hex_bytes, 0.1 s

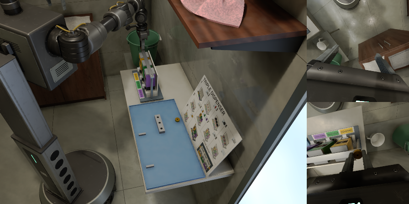R -62 887 1362, 0 100 0, -27 0 96, 25. L -592 680 1483, 0 100 0, -88 0 47, 110. Camera 1941, 1 72 69, 100 -1 0

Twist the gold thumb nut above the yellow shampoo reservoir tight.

800800800800800800DD1800800800800800800000
